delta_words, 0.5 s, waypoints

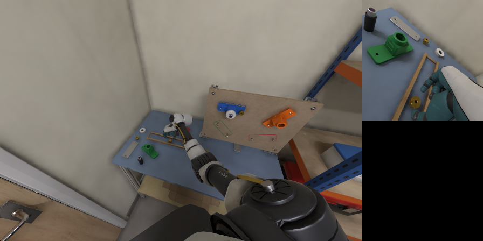R -81 679 558, 0 100 -1, -95 0 31, 24, tips 15 20 124, 15 73 125, 6 43 74, -10 40 66, -21 39 60. Base. Head -30 42. Camera 1544, 0 67 74, 100 0 0

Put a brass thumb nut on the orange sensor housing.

R down 23 tipaway 0 close 1t500500500i500500500m500500500r500500501l500500501 B500500500
